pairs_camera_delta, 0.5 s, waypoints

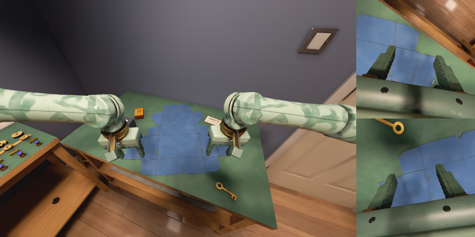R 150 126 442, -7 73 68, -100 -4 -6, 66. L -169 132 434, 7 73 68, -100 6 3, 66. Base. Camera 541, 0 -74 -68

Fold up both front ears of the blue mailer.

R: position x=-1 y=+0 z=-1 rotation rx=+0.1 ry=+0.0 rz=+0.0 | L: position x=-1 y=+0 z=-1 rotation rx=+0.0 ry=+0.0 rz=+0.0 | base forward=+6 left=-14 turn_left=+1.1
